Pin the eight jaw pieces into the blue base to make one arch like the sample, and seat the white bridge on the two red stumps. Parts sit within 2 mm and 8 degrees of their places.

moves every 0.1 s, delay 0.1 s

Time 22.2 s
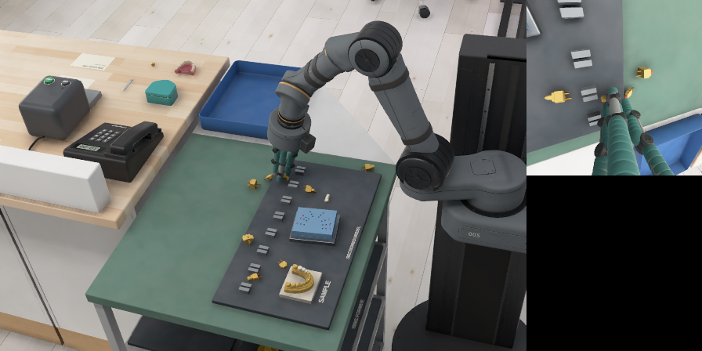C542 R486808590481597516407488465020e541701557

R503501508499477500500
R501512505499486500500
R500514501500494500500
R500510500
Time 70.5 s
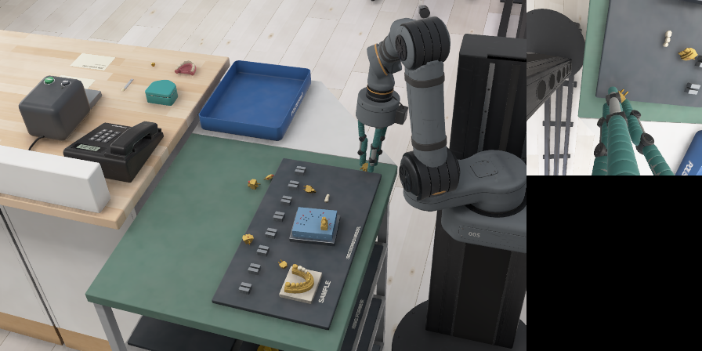C542 R542807591488599492418486444021e563697552

R496497501498492502500
R493494502497483505500
R489495503495473509500
R485498503494465512500
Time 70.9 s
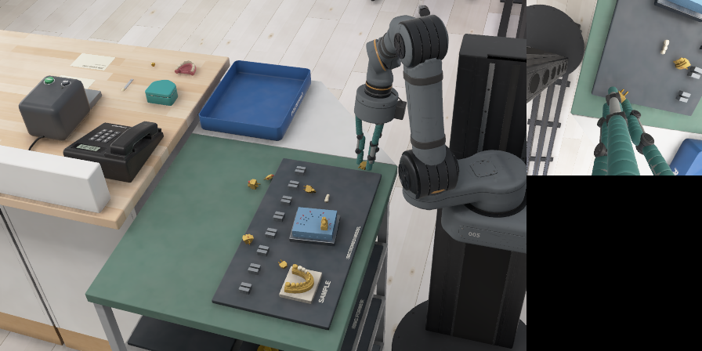C542 R540805592485598487431480431021e563697555

R483498504495462515500
R483498503496462518500
R483498503497462520500e498506537
R483498503498463521500
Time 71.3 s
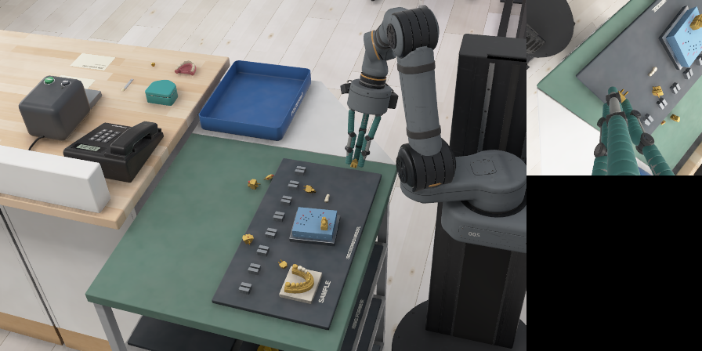C542 R533804593476592469486465407021e561700568

R484499504498464523500
R484499503499465525500
R483498503501466527500
R483498503501468528500
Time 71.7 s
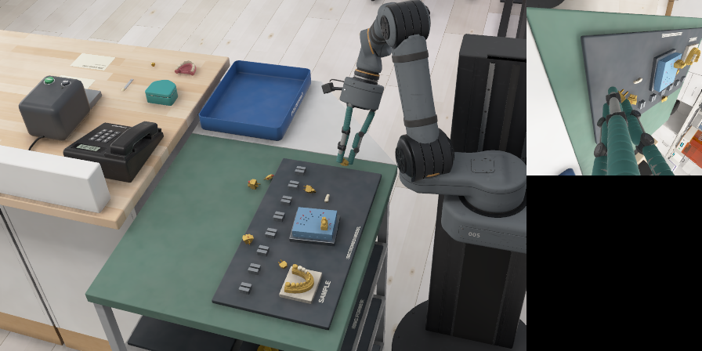C542 R526803595467581452548470417021e560705585

R484499503502470529500
R484499503503471531500
R483499503503472532500
R483499503504474533500
